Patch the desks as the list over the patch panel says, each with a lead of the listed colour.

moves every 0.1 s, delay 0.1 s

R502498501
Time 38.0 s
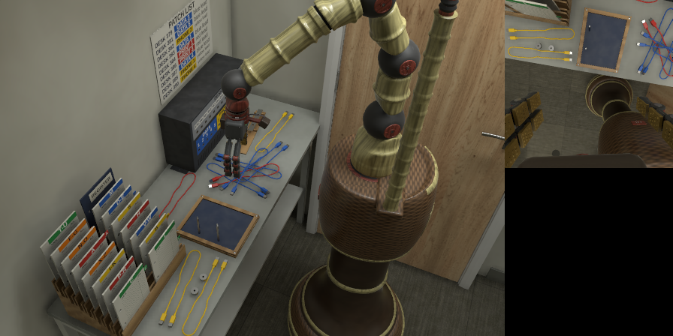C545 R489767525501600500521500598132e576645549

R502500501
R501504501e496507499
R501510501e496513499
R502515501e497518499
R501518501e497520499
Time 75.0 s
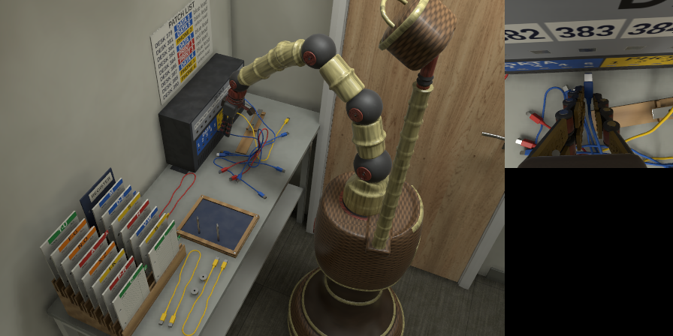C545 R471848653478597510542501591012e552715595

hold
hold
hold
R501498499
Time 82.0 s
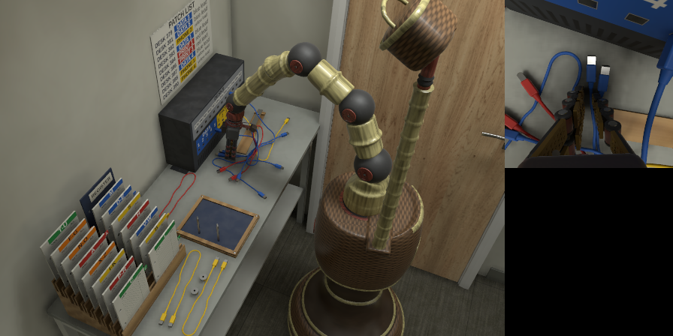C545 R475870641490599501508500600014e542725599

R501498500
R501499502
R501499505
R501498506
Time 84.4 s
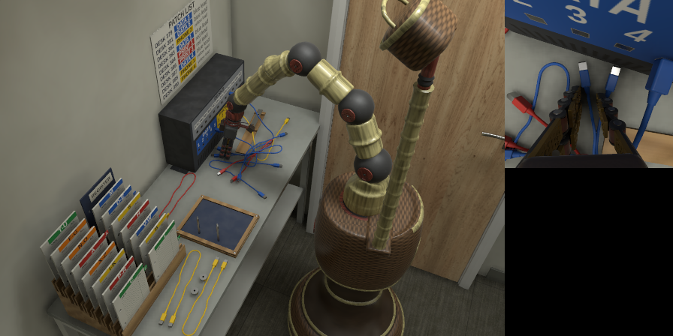C545 R469870643480598502508500600024e542725600

hold
R500498499500492500500
R499497499500486500500
R492497499500490500500
R487498498
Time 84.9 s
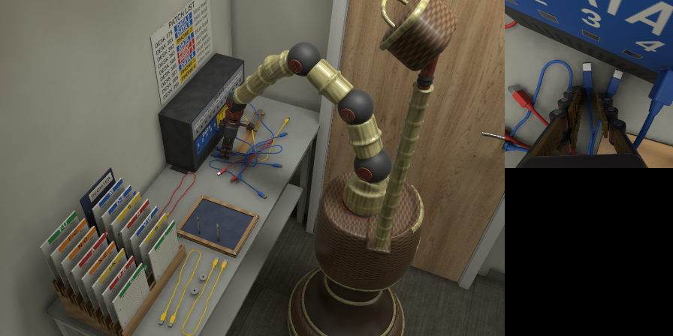C545 R468870643480598499496500600024e542725600

R490500498
R496500499
R500500500500500501500
hold
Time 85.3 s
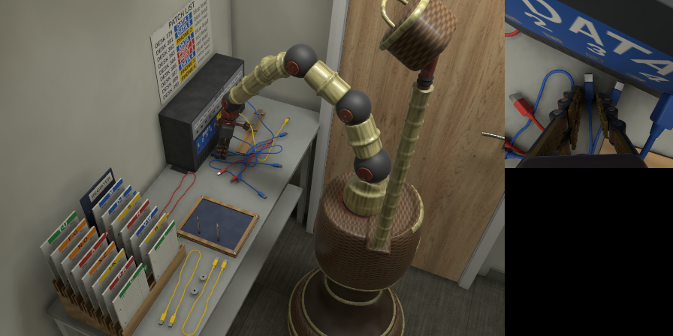C545 R465870643480598499495500600024e539727601

hold
R501500499501500500476
hold
hold
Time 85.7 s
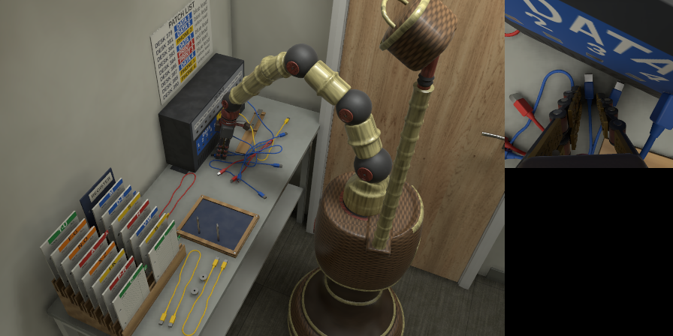C545 R465870642480598499495500600023e539727601

hold
hold
hold
hold
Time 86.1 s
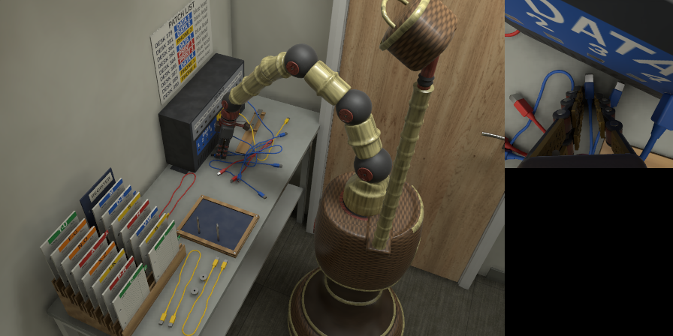C545 R464870642480598499495500600014e539727601

hold
hold
hold
hold
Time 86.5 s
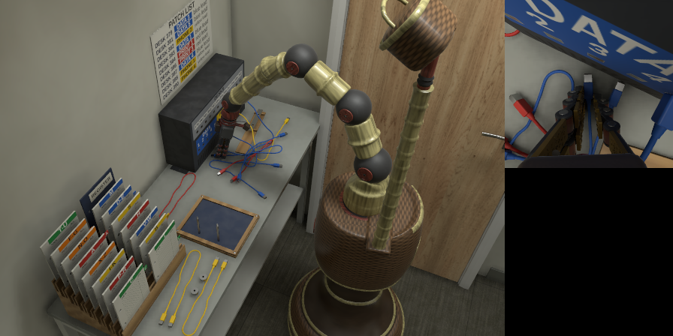C545 R464870642480598499495500600013e539727601

hold
R502492500
R502483500
R501469500
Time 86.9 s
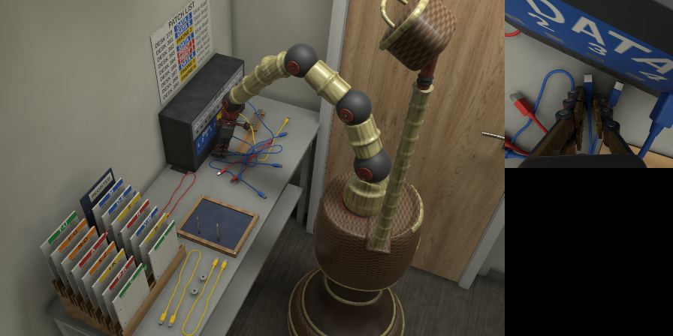C545 R465869643480598499495500600012e540727600

R501458499
R501449499
R501446497499501500500
R500451492499504500500
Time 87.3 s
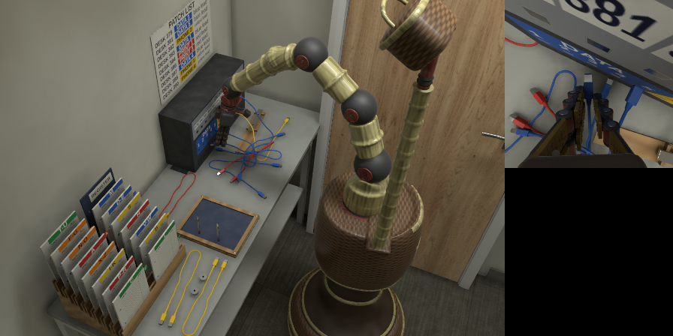C545 R465850643479598500495499600012e546718596

R501460483499508500500
R501474470500516500500
R500488459500522500500
R497503457499523500500
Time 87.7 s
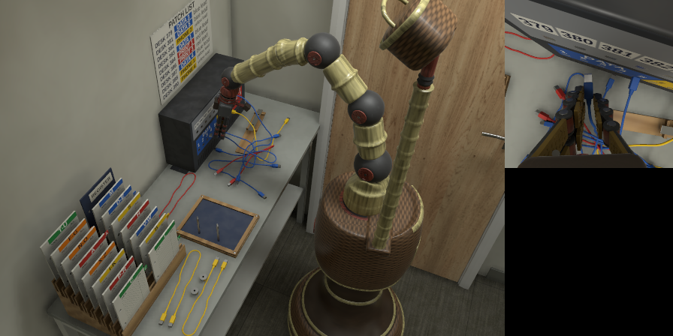C545 R465836633479598503513500599012e554710587

R492512464499521500500
R486520479499516500500
R482523493499509500500
R484518502499504501500
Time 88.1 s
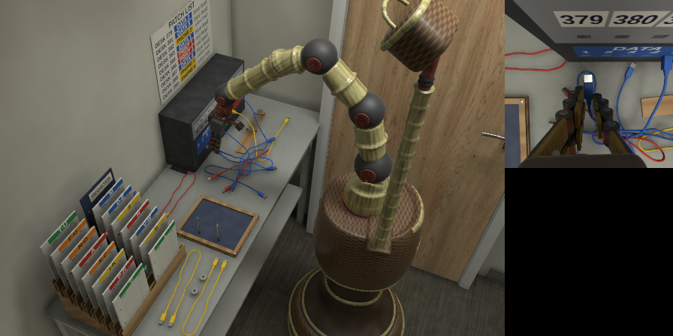C545 R460843621482598508540500592012e551710580

R490511504
R497503503
hold
hold
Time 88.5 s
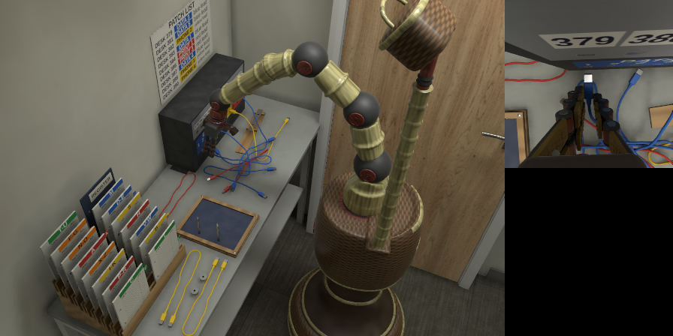C545 R456848622481598508541501591012e545714582

hold
R498500501500500498500
R496500502500500496500
R495499502
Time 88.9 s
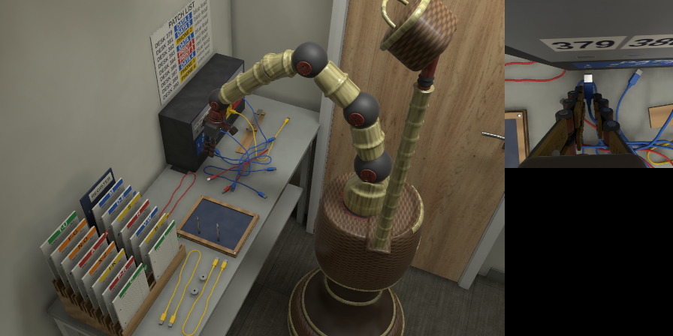C545 R456848622483598508541500591012e544714583

R496498502
R498497502
R499498501
R498499501
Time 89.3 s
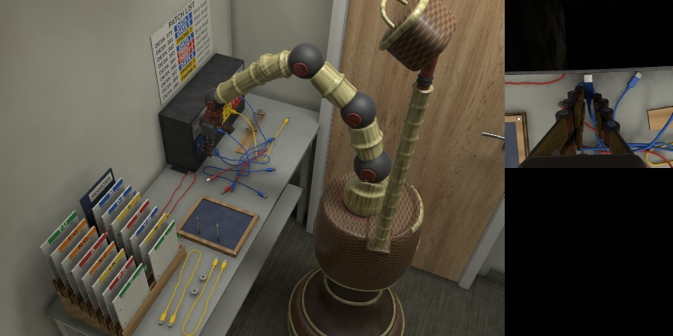C545 R454848623485598508541499591012e542716583

R498499501
R498498501
R499498501
R499498501
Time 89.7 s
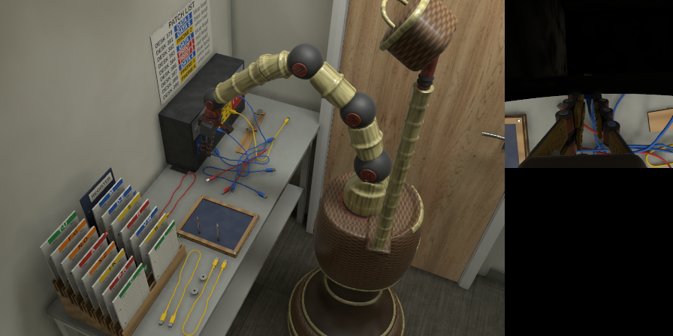C545 R453848623485598508541499591012e541716584

hold
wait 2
R498498501
R495498502
R494498503
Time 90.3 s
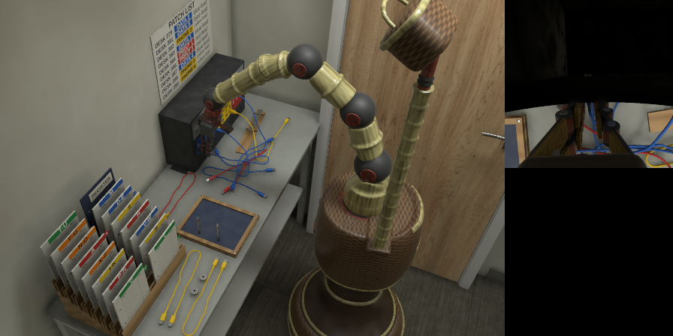C545 R452848624485599508541499591012e541717584

R493498503
R491497504
R490497505
R492497504
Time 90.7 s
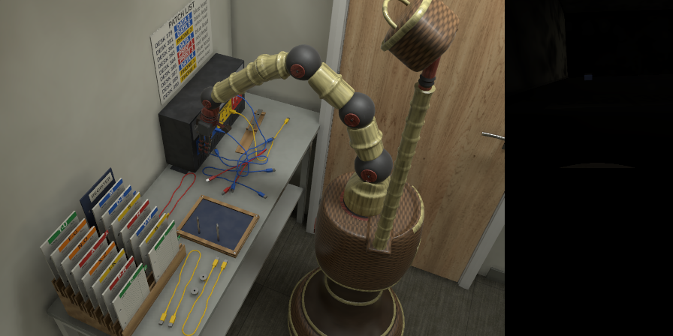C545 R451848624486599507541499591013e539718585

hold
R495498502
R498499501
R499499500
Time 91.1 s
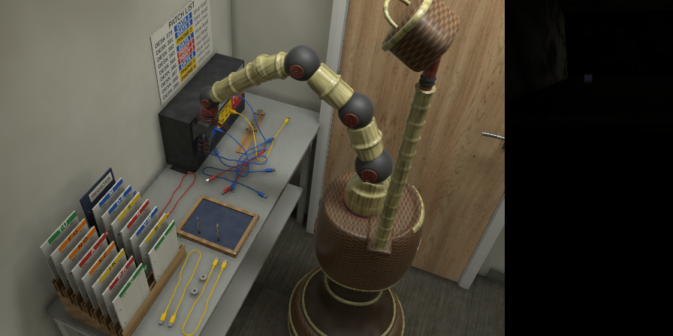C545 R450848624487599507541499591012e538719585

R500499500
hold
hold
R500499500500500501511
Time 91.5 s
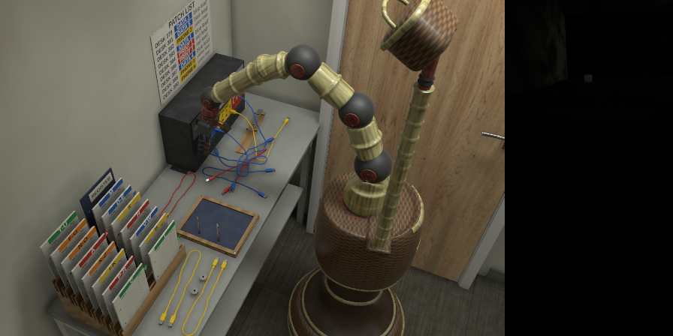C545 R451848624485599508541499591012e539718585

hold
hold
R500499500
hold
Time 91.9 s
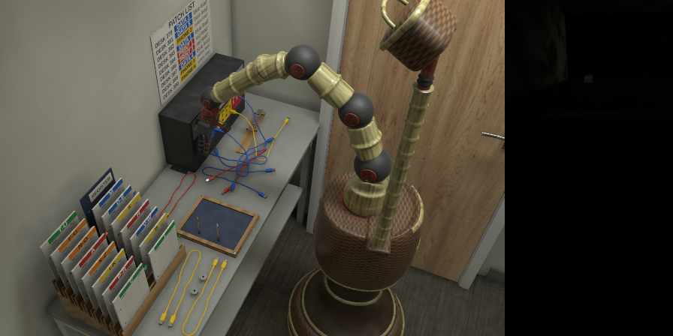C545 R450848625485599508541499591019e539718585

hold
R503494499
R505489498
R509482498500502500500
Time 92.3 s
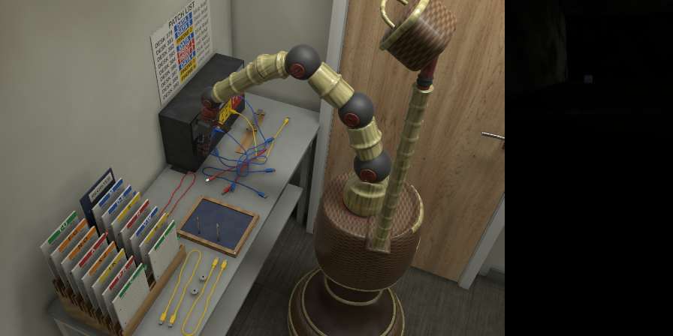C545 R450848624485599508541499591024e540717584

R515476499500505500500
R519474505499513502500
R522480515498523503500
R520490524497530503500
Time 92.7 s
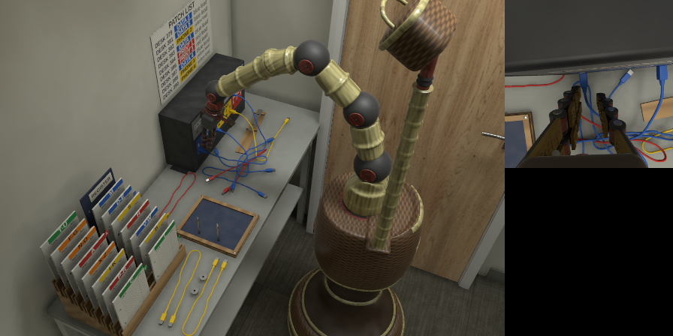C545 R456839625484598509550500587024e547712582

R516500529497532504500
R511505526498527504500
R507505517499518502500
R504503508500510501500
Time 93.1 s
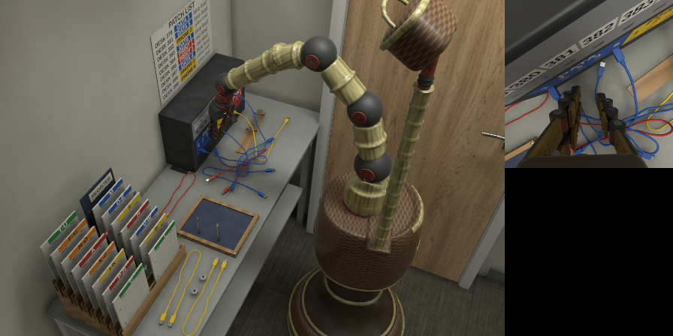C545 R463838636483598512582507557024e551711585

hold
hold
R501497499501500500500
hold
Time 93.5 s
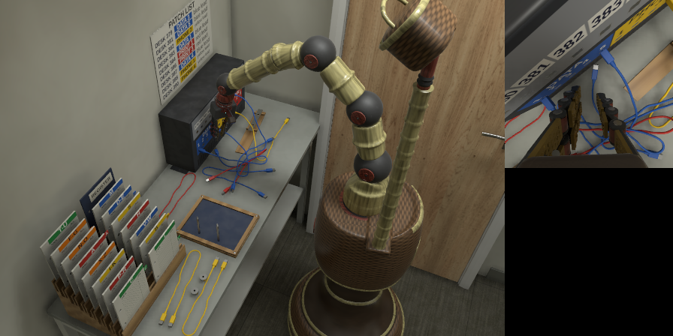C545 R464839638484598514587508549024e551711586

hold
R501505499500501500492
R501513499499502500500
R501525499498504499500
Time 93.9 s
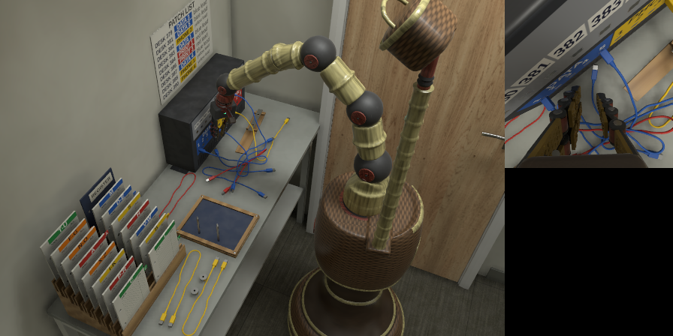C545 R464840638484598514587507548024e550711586

R501534499497506499500
R501539498497506499500
R502537498498505499500
R502532498
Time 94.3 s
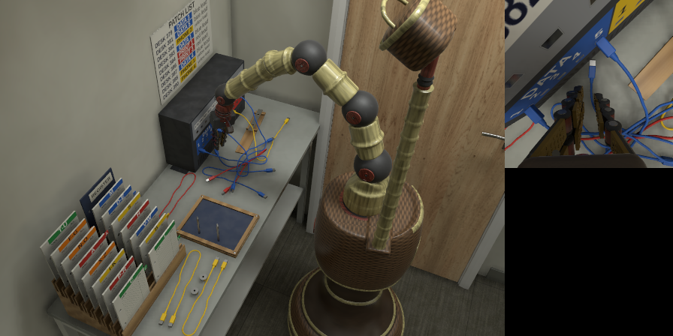C545 R464854638487598511591507541016e543718590

R501528498499501500500
R501523499
R501517500500500501500
R501509499
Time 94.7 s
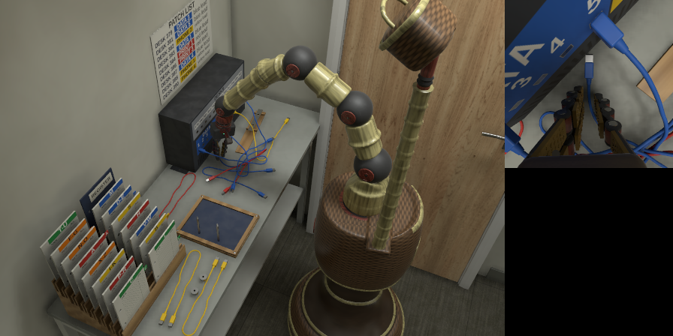C545 R464868638488599510592507539016e538725594

R501504499
hold
hold
R501500499500500500484
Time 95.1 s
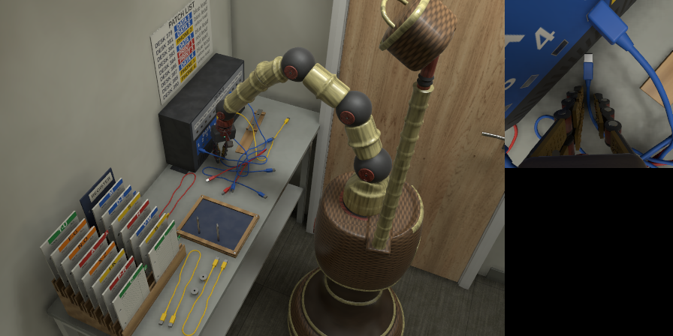C545 R464871638487599510592508539016e537726594

hold
hold
hold
hold
hold
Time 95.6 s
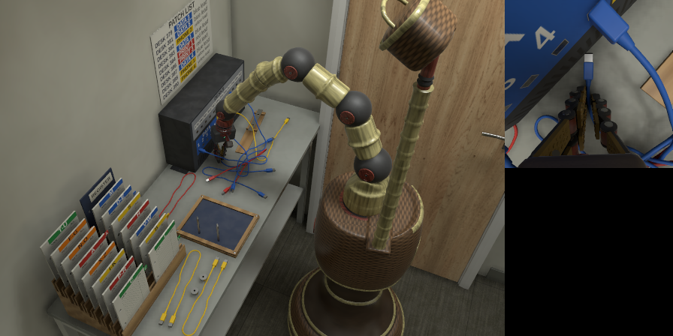C545 R464871638487599510592508539005e537726594

hold
hold
hold
hold
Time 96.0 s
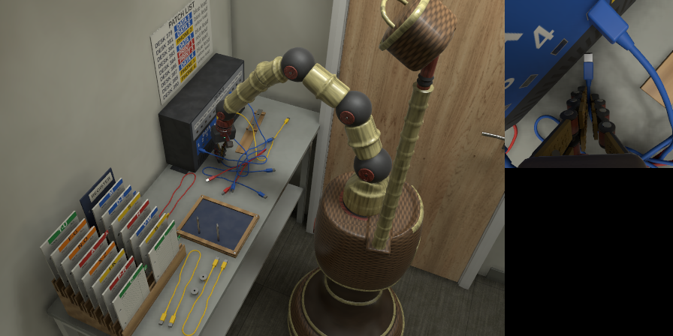C545 R464871638487599510592508539004e537726594

hold
hold
R503497499500498500500
R505496499500494500500
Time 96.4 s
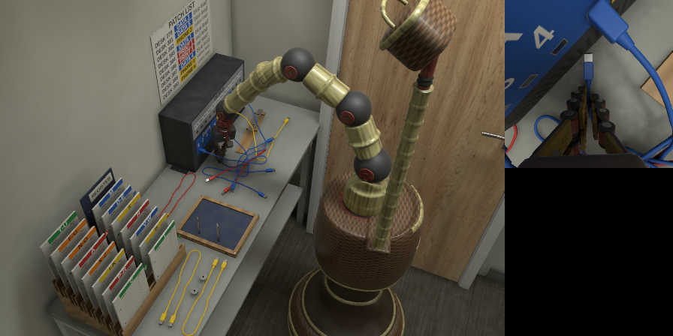C545 R464871638487599510592508539004e537726594

R509495499501489500500
R512496499501484500500
R511497499500486500500
R507499499500491500500
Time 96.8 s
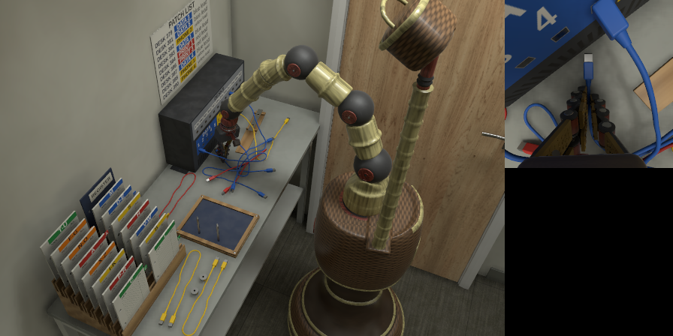C545 R468870637485599508583508555004e539724594

R504500499500495500500
hold
hold
hold
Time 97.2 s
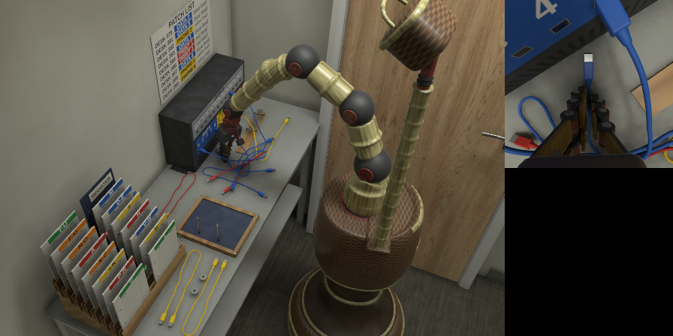C545 R469871637485599507579508560004e540724595

hold
hold
R501498499500500500518
hold
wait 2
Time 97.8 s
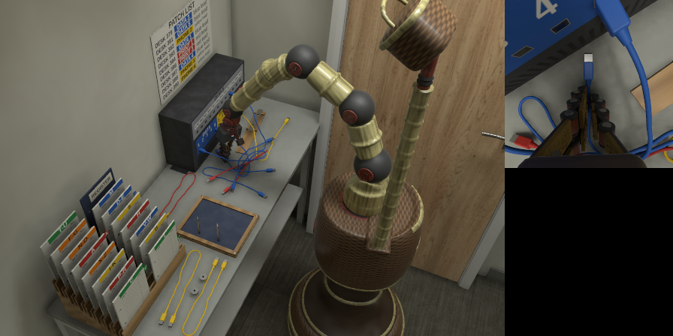C545 R469870637485599507579508560004e540724595

hold
hold
hold
hold
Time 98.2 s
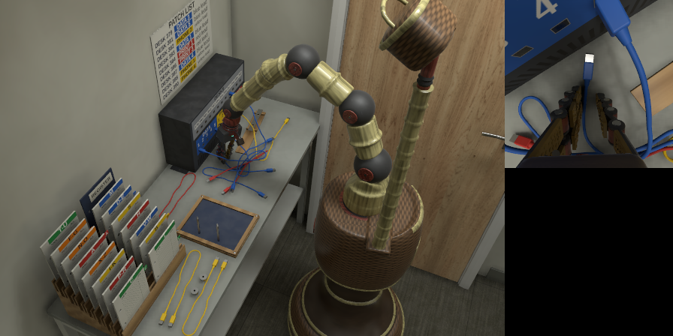C545 R469870637485599507579508560022e540724595

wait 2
R499497501501501500500
R497497503501502500500
R495497505502504500500
R493498507503506501500
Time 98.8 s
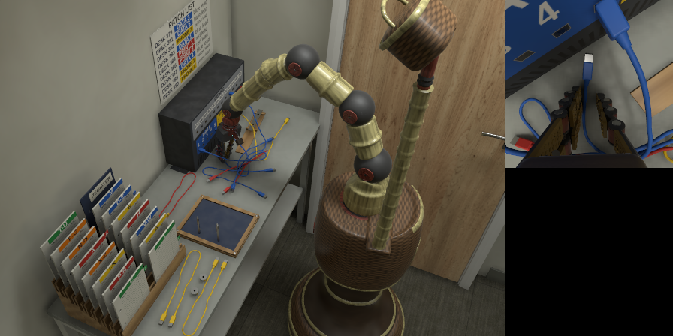C545 R468870638485599508580507559022e540724595

R492498508503506501500
R493499508503506500500
R496500506503504500500
R498501503502502500500
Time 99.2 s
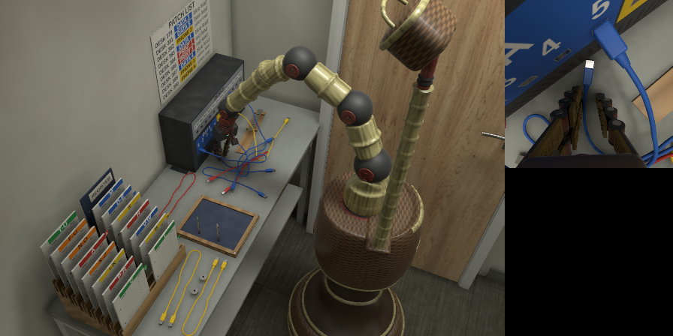C545 R465870642486598513585505552022e538726595

hold
hold
R499499500500510501500
R497497500500518501500
